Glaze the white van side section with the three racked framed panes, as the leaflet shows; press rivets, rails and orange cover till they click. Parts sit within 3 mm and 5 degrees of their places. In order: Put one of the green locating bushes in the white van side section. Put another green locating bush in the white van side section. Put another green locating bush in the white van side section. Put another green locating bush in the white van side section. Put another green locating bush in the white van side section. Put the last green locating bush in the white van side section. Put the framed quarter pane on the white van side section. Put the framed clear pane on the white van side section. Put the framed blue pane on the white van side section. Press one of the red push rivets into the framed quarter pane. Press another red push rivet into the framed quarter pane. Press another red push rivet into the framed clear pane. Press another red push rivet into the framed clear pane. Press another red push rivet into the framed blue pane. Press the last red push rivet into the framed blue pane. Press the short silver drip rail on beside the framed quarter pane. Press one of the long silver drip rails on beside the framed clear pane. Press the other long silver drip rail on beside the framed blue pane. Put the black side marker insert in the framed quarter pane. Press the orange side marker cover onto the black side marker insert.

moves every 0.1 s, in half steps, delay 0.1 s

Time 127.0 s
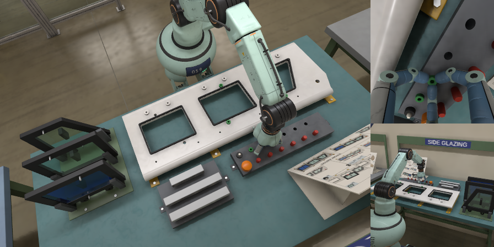C561 R553712335500600500541501409013t500485631i512507632m488507632e520609405

R500456500m505497497
R496446501
R474446502
R445452502
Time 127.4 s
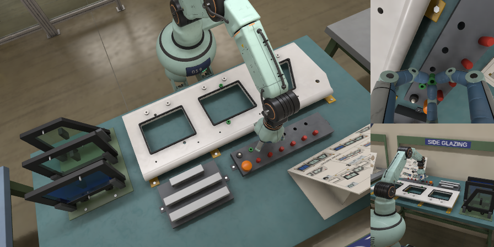C561 R551701336500600500541500409013t500485632i512507632m488507632e517604408

R418470502
R402488503
R400498504
R400498504
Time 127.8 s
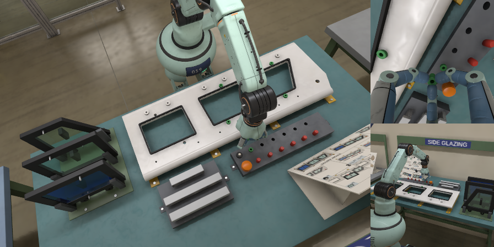C561 R532697336500600500541500409013t500485632i512507632m488507632e508597411

R398498502
R400498504
R398498504
R400498504
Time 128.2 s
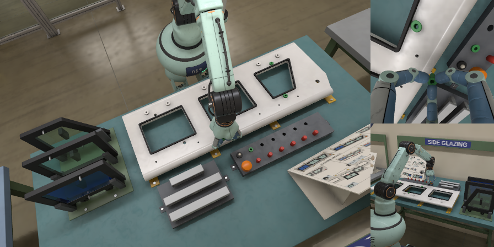C561 R510697337500600500541500409013t500485632i512507632m488507632e499592413

R400498504
R400498504
R404498503
R411500504500500502500
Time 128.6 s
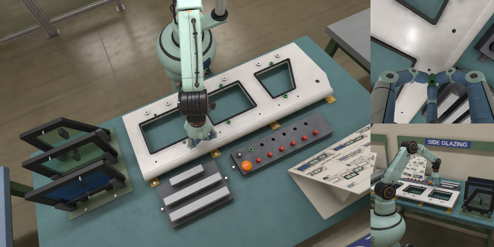C561 R489696338501600500541500409013t500485632i512507632m488507632e491591413

R433506503
R459512501
R482510500
hold
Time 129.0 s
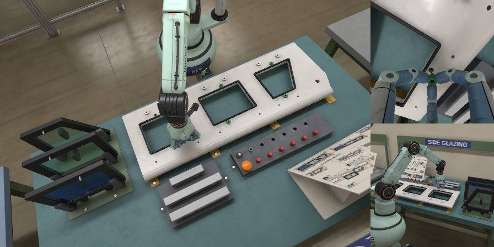C561 R478698338500600501541501409013t500485632i512507632m488507632e487591413

hold
hold
R500512500
R500522500
R500522500
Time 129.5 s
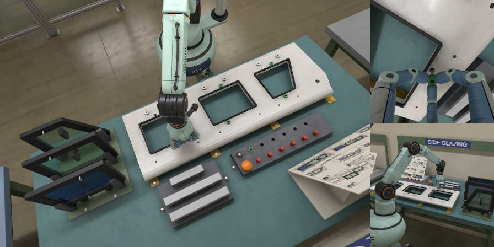C561 R478700338500600501541501409013t500485632i512507632m488507632e487592412

R500518500
R500514500
R500510500
hold
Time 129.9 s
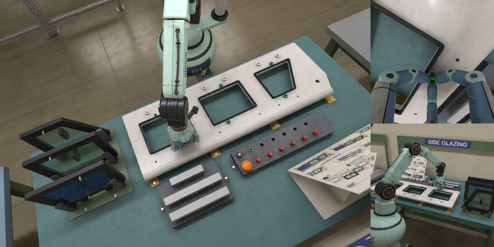C561 R478703338500600501541501409013t500485632i512507632m488507632e487593410

hold
hold
Rt500502499i497498499m503499499
Rt500501500i499500500m501500500
Rt500498500i502501500m498501500
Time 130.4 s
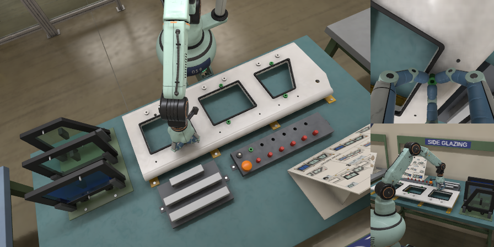C561 R478704338500600501541501409014t500485632i513507632m487507632e487593410

Rt500497500
hold
hold
Ri501501500m499501500
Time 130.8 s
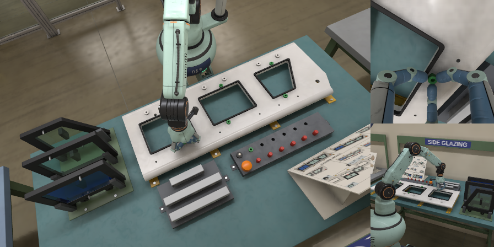C561 R478704338500600501541501409018t500482632i514508632m486508632e487593410

hold
Ri501501501m499501501
hold
hold
Ri501500500m499500500
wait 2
R508480500500498500500t500495501i504502500m496502500
R522462497500494500500
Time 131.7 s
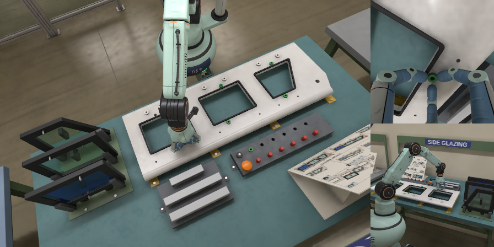C561 R478703338500600501541501409021t500482632i516509633m484509633e487593411

R554468494500484500500m497502500
R584484489500476500500t500499500
R601494485500472500500
R604498487500472500500
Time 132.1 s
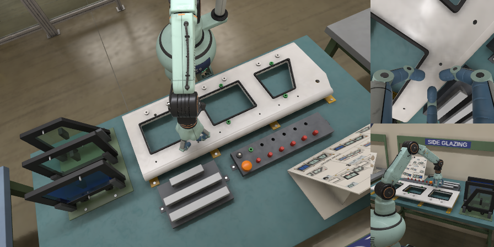C561 R492697337499600500553501415029t500477633i520511633m480511633e493592412

R606500487500472498500
R604502487500472498500
R604502487500472500500
R606500487500470500500
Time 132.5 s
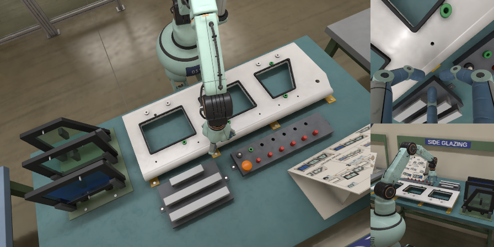C561 R515697334499600500570501428029t500477633i520511633m480511633e503596410

R604500489502472498500
R600504488500472498500
R582522490500478498500
R556540494500484498500
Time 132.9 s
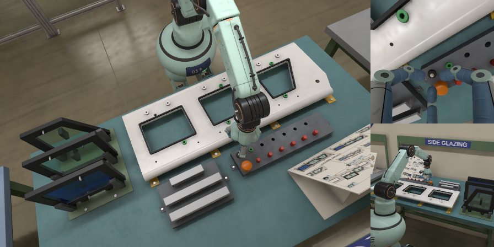C561 R536698331499600501583501444029t500477633i520511633m480511633e512603406

R530548495
R510550498
R500546500500500500500
R498540500
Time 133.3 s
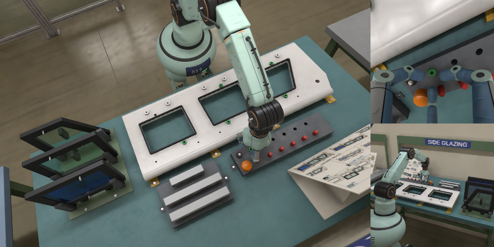C561 R542708330500600501586500449029t500477633i520511633m480511633e514609403

R500522500
hold
hold
R500502500t500505500i496498500m504498500
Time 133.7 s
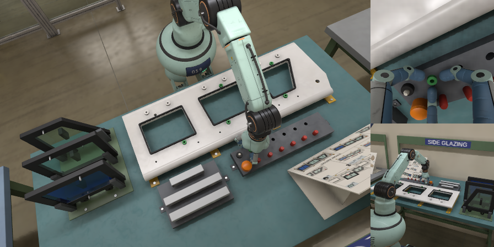C561 R542712330500600501586501449029t500478633i520511632m480511632e515610402

hold
Rt500505500i496498500m504498500
Rt500504500i496498500m504498500
Rt500503500i496498500m504498500
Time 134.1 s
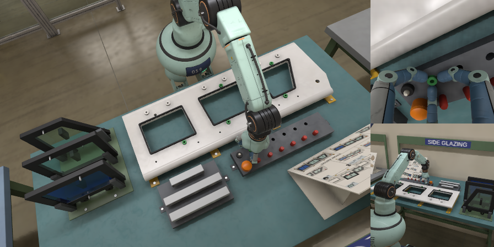C561 R542712330500600501586501449018t500484632i515509632m485509632e515610402

Rt500503500i496498500m504498500
Rt500501500i500500501m501499500
Rt500501499i498499498m502499498
Rt500502497i495497496m505497496
Rt500503497i494497496m506497496
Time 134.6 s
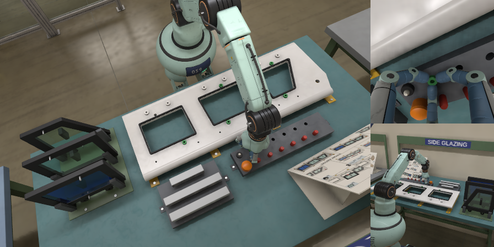C561 R542713330500600501586501449014t500485632i513507632m487508632e515610402

Rt500504498i494497497m506497497
hold
hold
hold
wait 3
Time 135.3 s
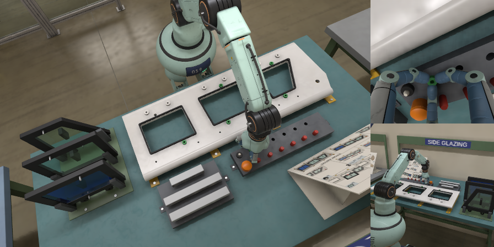C561 R542713330500600501586501449013t500486632i512507632m487507632e515610402

hold
R500492500
R500480500
R500462500
R500446500
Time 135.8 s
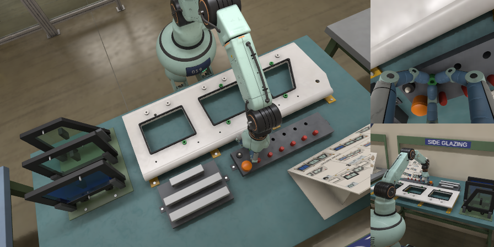C561 R542708330500600501586501449013t500486632i512507632m487507632e514608404

R483444506500504500500
R453450521500512500500
R425464533500520500500
R410484539500522500500
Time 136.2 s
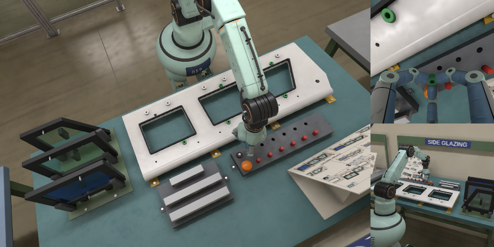C561 R533698334500600500581500442013t500486632i512507632m487507632e509598409

R404496540502524500500
R403498542502526500500
R403498542500526502500
R405498542500526502500
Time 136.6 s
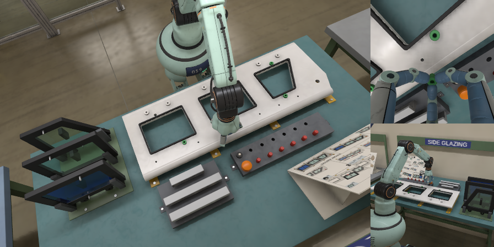C561 R512697343500600500569500428013t500486632i512507632m487507632e500589417

R403498542500526502500
R405498542500526502500
R403498542502526502500m505496497
R403498542502524502500
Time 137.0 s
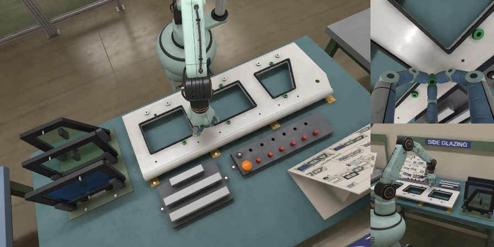C561 R491697353500600500553500415013t500486632i512507632m487507632e492583423

R403498542500524502500
R401498543500526502500
R401498543500526500500
R403498542500526500500
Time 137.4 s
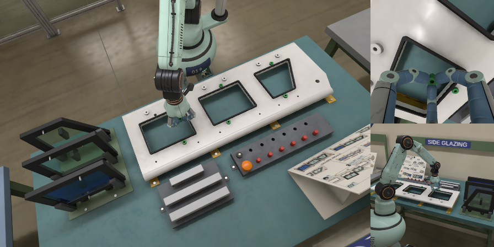C561 R470696362501600500537500407013t500486632i512507632m487507632e486579428

R405498542500526502500m506497496
R409498541502524502500
R423504534502520502500
R446512522500514502500
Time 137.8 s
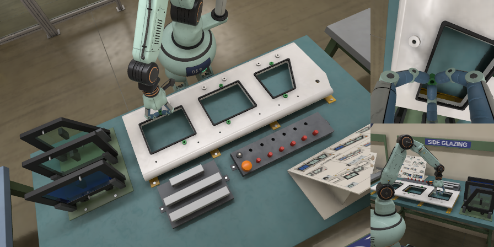C561 R451696370501600500520500402013t500486632i512507632m487507632e479578431

R470512513500508502500
hold
hold
hold
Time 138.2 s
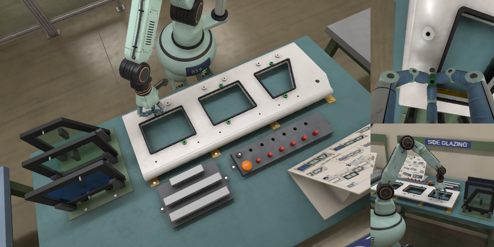C561 R447698372500600500516500401013t500486632i512507632m487507632e478579430

R500512500
R498524500
R500524500
R500516500
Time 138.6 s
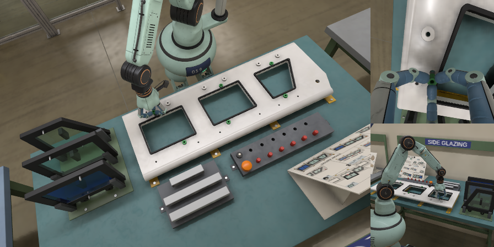C561 R447702372500600501516501401013t500486632i512507632m487507632e477580428

R500512500
R500510500
hold
hold
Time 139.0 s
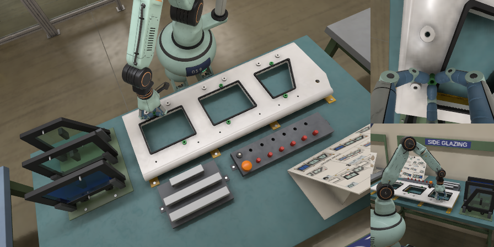C561 R447704372500600501516501401013t500486632i512507632m487507632e477581427

hold
Rt500501499i498498498m503499498
Rt500499500i499500500m501500500
Rt500498500i502501500m498501500
Rt500498500i502502500m497501500
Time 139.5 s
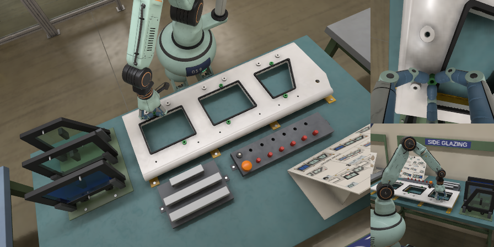C561 R447704372500600501516501401014t500485632i513507632m487507632e477581427

Rt500498500
hold
Ri501501500m500501500
Rt500499500
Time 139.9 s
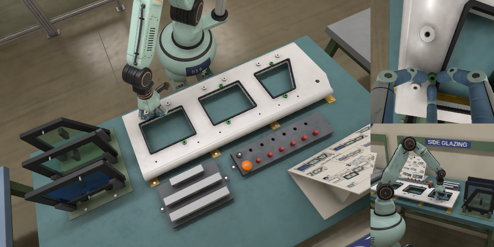C561 R447704372500600501516501401019t500482632i515509632m484509632e477581427

hold
Ri501500501
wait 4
R500486500t500496500i505503500m496502500
R500468500i506503500
R500456502i504502500
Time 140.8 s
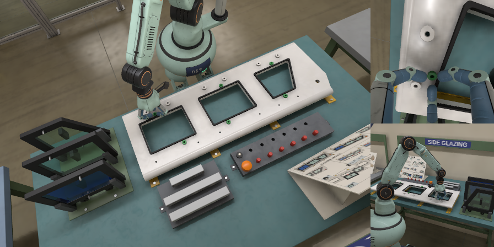C561 R447700372500600500516500401026t500479632i519511633m482510632e477579429

R500452500i501501500
R500458500i499500500
R500468500
R500482500t500500501
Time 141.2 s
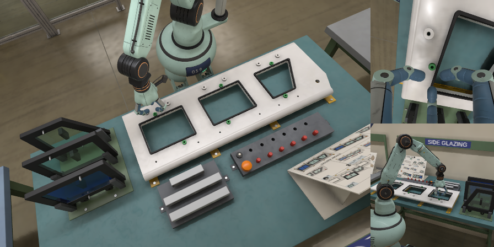C561 R447691372500600500516500401029t500478632i520512633m481511632e479577434

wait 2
R500500500
Rt500499500m500501501
Rt500493505i506503506m494504506
Rt500475514i522512515m478513515
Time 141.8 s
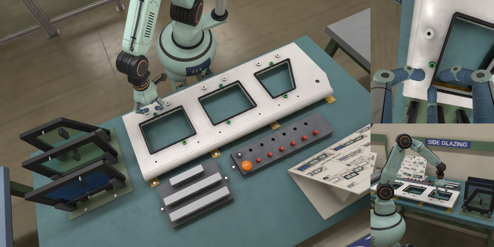C561 R447691372500600501516501401032t500476634i520512634m480512634e479576434

Rt500458515i537521515m463521515
Rt500454508i543525507m457525507
Rt500466500
Rt500481497i517510497m483510497
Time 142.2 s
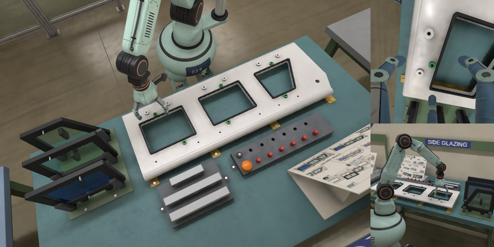C561 R447691372500600501516501401132t500426648i564537648m436537648e479576434

hold
hold
Rt500499500
hold
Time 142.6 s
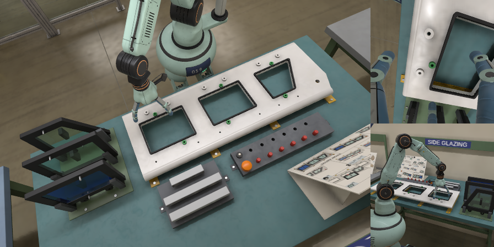C561 R447691372500600501516501401142t500418646i570541646m430541646e479576434

Rt500504500i496497500m504497500
R498498500500508500500t500513500i489494500m511494500
R496494499500518498500m510494500
R492490500497526497500t500510500i490495500m510494500
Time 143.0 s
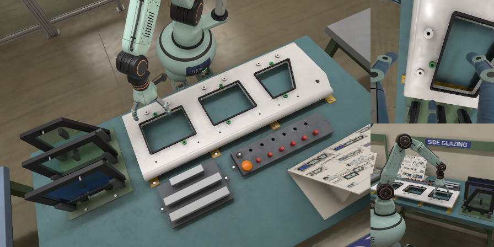C561 R447690372501600500510500400126t500429647i561535647m439535647e479576434

R490490500497532497500t500506500i490494500m510494500
R489488498497536497500t500505500i490494500m510494500
R489488498499536496500t500505500i490494500m510494500
R489488498499538496500t500507500i490494500m510494500
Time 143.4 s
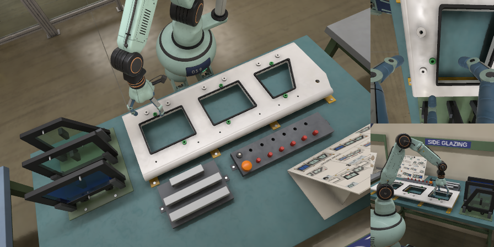C561 R444687372503600498484499401103t500436647i550529647m450529647e478576435

R489488498497538497500t500508500i490494500m510494500
R490488500497538497500t500509500i490494500m510494500
R490488500499536496500t500509500i490494500m510494500
R489488498499536496500t500509500i490494500m510494500
